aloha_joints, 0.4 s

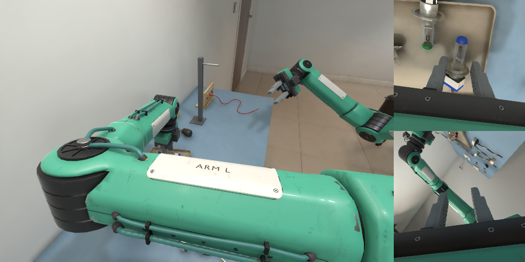R joints 46 19 -30 87 111 -87 -109, 584 -21 1012, -33 91 -25, -54 -40 -74, 36. L joints 91 59 -105 91 86 -73 -95, 625 418 846, 6 5 -100, 78 -62 2, 36. Torso joints 595. Camera 102 514 1353, 73 -30 -62, -39 -92 -1
[1.580, 1.024, -1.839, 1.589, 1.493, -1.280, -1.655, 0.33, 0.805, 0.337, -0.523, 1.522, 1.941, -1.523, -1.911, 0.33, 0.595]

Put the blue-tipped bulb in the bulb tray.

[1.730, 1.049, -1.798, 1.635, 1.563, -1.452, -1.658, 0.33, 0.806, 0.336, -0.522, 1.522, 1.941, -1.523, -1.910, 0.33, 0.595]
